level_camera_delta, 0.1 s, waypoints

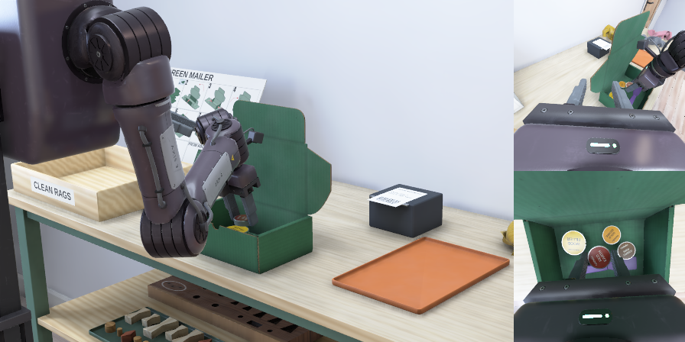R -48 559 1642, 22 95 21, 71 -1 -70, 43. L -164 404 1804, 90 41 -12, -12 -1 -99, 47. Base. Camera 631, -1 27 96, 100 4 0

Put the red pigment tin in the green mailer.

R502547498500502500497 L544464491500538488497 B500500500
